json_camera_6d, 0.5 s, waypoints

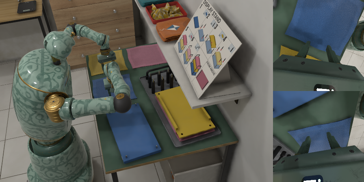R -126 12 1747, 3 62 79, -98 19 -10, 55. L -176 -128 1911, 16 92 36, -93 27 -27, 56. Base. Camera 1237, -7 -74 -67
{"right": {"position": [-0.126, 0.012, 1.747], "rotation": [0.211, 0.766, -0.607, -0.977, 0.186, -0.105], "gripper": 0.055}, "left": {"position": [-0.176, -0.128, 1.911], "rotation": [0.344, 0.293, -0.892, -0.926, 0.266, -0.270], "gripper": 0.056}, "base": [0.000, 0.000, 0.000]}

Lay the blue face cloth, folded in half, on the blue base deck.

{"right": {"position": [-0.126, 0.012, 1.747], "rotation": [0.211, 0.766, -0.607, -0.977, 0.186, -0.105], "gripper": 0.055}, "left": {"position": [-0.171, -0.123, 1.898], "rotation": [0.233, 0.450, -0.862, -0.966, 0.212, -0.150], "gripper": 0.056}, "base": [0.000, 0.000, 0.000]}
